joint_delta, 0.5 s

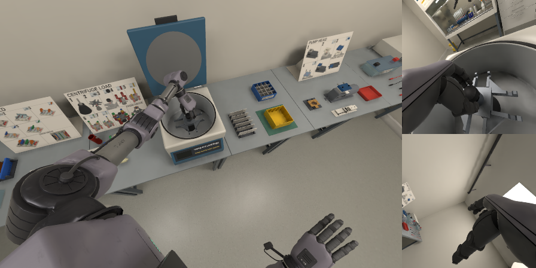R joints -34 17 140 92 20 -115, 414 -302 393, 87 -42 -24, 41 38 83, 96, tips 15 -12 123, 26 105 124, 5 106 125, -16 106 122, -40 102 103. L joints 38 29 50 60 -102 -98, 506 427 189, -6 -4 -100, -7 100 -4, 43, tips 15 -18 124, 23 -76 126, 5 -75 125, -11 -40 66, -27 -38 59. Torso joints 618. Base. Camera 205 42 930, 32 29 -90, 68 -73 0

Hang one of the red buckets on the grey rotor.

R499500500499500501500i500500500r500500500 L388566730605548668510t500505500i500495500m500495500r500500500l500500501 B500500500
